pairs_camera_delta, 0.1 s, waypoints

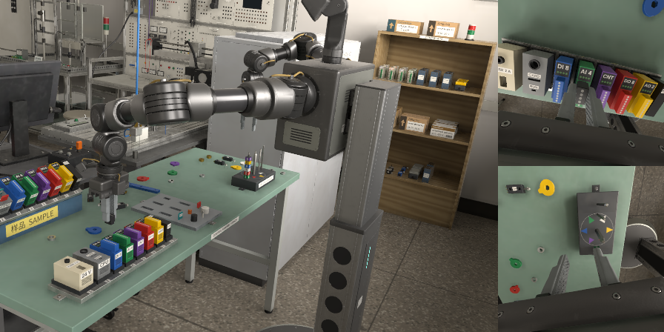R -4 -167 2171, -9 95 31, 96 17 -24, 39. L -395 140 1418, -9 94 32, 46 -24 86, 16. Base. Camera 761, 9 -95 -31

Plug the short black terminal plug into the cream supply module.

R: position x=+0 y=+0 z=+0 rotation rx=+0.1 ry=-0.1 rz=+0.2 | L: position x=-23 y=+39 z=-113 rotation rx=-0.4 ry=+0.0 rz=+0.3 grip=-7 | base forward=+0 left=+0 turn_left=+0.0
